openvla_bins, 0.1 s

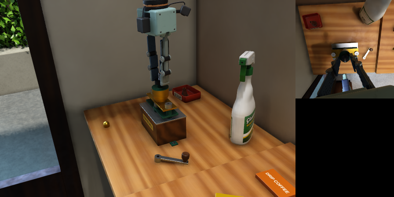R 33 -65 796, 7 90 43, 54 32 -77, 37. Base. Camera 466, -7 -90 -43

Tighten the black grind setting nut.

128 128 128 128 119 124 80 128 128 128
